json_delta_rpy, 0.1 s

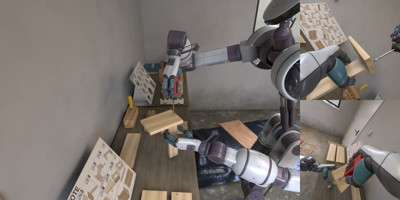R 555 130 1263, -2 0 -100, 40 92 -1, 35, tips 19 29 152, 30 84 154, 6 86 154. L 568 140 1034, 56 -83 9, -83 -56 -5, 48, tips 22 -24 153, 30 -93 155, 7 -92 155. Base. Camera 531 980 1704, 15 -86 -49, -99 -12 -9

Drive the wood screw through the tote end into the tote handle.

{"right": {"grip": 0.17}, "left": {"grip": 0.28, "index": {"index_x": 0.2, "index_y": 1.1, "index_z": -0.7}, "middle": {"middle_x": -0.2, "middle_y": 1.4, "middle_z": -1.1}}}
